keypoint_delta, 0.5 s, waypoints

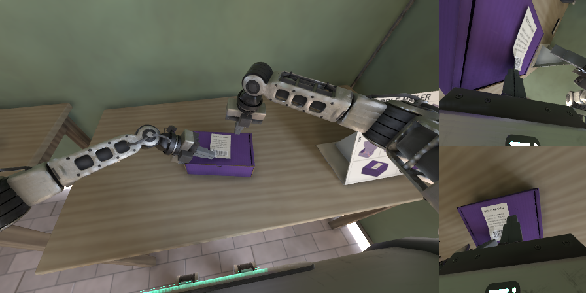R 63 407 396, -13 98 15, 99 14 -5, 0. L -32 452 322, 81 57 13, 57 -82 9, 0. Base. Head -9 52. Camera 1329, 0 78 62, 100 0 0

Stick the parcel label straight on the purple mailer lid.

R484508501 L500503500499499501499499501 B500500500
